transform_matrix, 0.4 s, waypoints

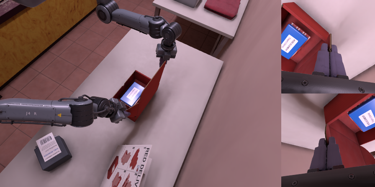R 491 -138 981, 29 47 -84, -83 55 2, 6. L 498 197 1007, 3 -7 -100, 85 53 -1, 6. Base. Camera 655 -399 1732, -19 45 -87, 85 53 9
right matrix: -0.470 -0.833 0.293 0.491 -0.691 0.554 0.465 -0.138 -0.549 0.017 -0.835 0.981; gripper: 0.006
left matrix: -0.528 0.848 0.031 0.498 0.846 0.529 -0.071 0.197 -0.076 -0.012 -0.997 1.007; gripper: 0.006
base: 0.000 0.000 0.000

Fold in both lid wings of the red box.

right matrix: -0.712 -0.454 0.535 0.465 -0.378 0.891 0.253 -0.111 -0.591 -0.022 -0.806 0.976; gripper: 0.000
left matrix: -0.870 0.478 0.117 0.470 0.477 0.878 -0.039 0.175 -0.122 0.022 -0.992 1.003; gripper: 0.000
